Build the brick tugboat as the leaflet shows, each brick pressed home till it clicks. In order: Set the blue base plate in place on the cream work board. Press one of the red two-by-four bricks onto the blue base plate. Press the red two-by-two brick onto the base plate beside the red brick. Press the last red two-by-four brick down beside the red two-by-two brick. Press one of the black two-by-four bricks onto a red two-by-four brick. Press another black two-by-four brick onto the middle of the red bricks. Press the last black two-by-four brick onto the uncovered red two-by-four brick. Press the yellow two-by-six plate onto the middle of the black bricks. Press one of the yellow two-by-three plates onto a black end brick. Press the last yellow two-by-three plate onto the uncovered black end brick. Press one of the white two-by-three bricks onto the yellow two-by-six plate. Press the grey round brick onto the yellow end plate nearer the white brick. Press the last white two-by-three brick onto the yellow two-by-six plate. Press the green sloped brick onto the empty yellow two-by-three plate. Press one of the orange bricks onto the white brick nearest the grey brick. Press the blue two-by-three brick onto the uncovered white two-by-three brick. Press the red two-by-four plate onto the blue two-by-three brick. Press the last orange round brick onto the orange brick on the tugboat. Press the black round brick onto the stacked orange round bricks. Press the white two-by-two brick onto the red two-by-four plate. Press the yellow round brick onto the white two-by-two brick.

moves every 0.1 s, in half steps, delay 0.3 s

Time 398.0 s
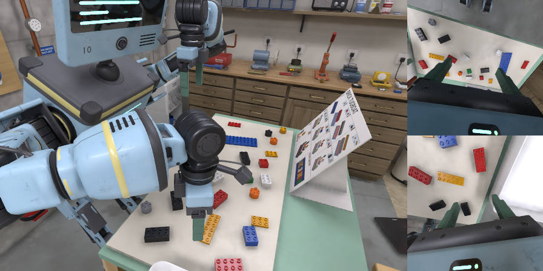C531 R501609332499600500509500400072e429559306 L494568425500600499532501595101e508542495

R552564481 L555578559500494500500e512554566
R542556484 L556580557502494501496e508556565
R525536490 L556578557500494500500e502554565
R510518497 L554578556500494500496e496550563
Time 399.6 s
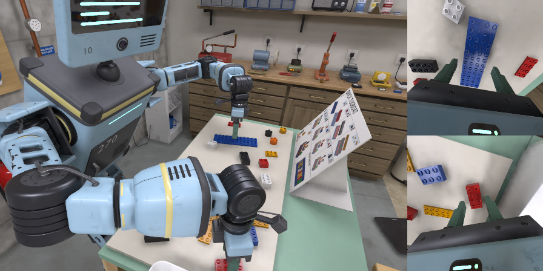C531 R516630326500600500509500400045e441570312 L536630470500600500515500599078e504577540

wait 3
L501506498
L501514496
L503528497
L503536497
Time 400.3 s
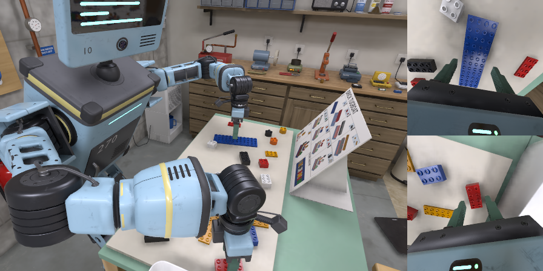C531 R516630326500600500509500400045e441570312 L536630470500600500515500599078e504578540

L501534498
L500526500
L500518500
L500510500
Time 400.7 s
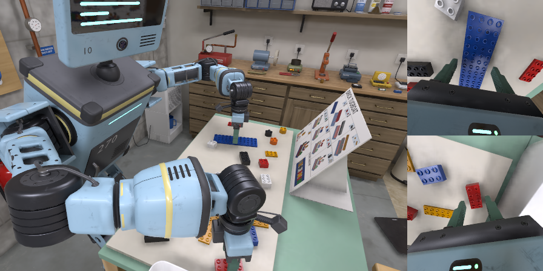C531 R516630326500600500509500400045e441570312 L537637470500600500515500599078e505580539

hold
hold
L500500500500500500460
L500500500500500500460
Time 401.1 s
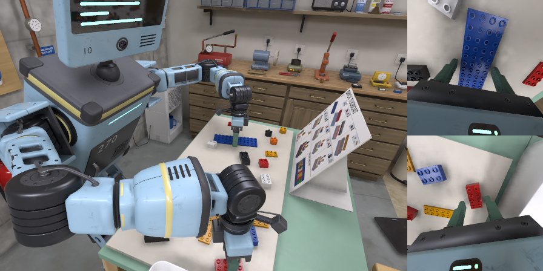C531 R516630326500600500509500400045e441570312 L537639470500600500515500599078e505581539

L500500500500500500460
L500500500500500500460
L500498500500500500490
L500482500500500500490
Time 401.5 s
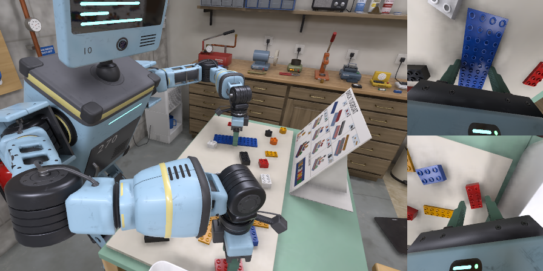C531 R516630326500600500509500400045e441570312 L537639470500600500515500599063e505581539

L498462499500498500490
L492446493500494500500
L485442484500488500500
L473460471500478500500e508478484
